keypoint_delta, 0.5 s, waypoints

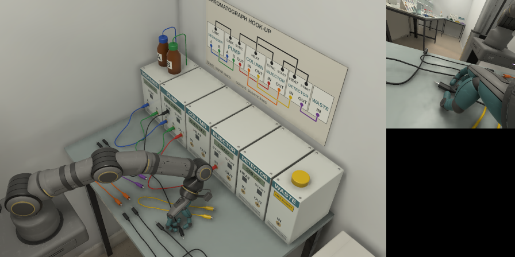R -57 1161 741, 15 88 -44, -95 0 -33, 10, tips 15 24 90, 14 55 92, 6 36 62. Base. Camera 1163, -1 68 73, 100 1 0

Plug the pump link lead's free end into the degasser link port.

R501506495505499501497499498t500500500i500500499m500500500 B500500500
